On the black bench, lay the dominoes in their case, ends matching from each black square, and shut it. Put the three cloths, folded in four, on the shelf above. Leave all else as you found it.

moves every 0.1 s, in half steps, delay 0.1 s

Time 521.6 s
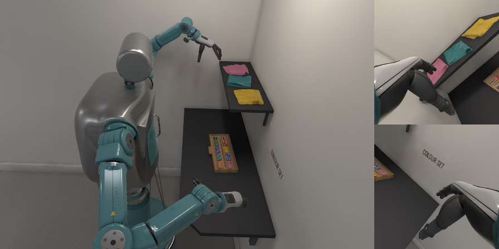C537 R547694377508597524596486523096t515488623i521604625m504607626e459649319 L536625567518598498402518506096t515512623i521394624m504393625e446622586

hold
hold
hold
hold
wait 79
done
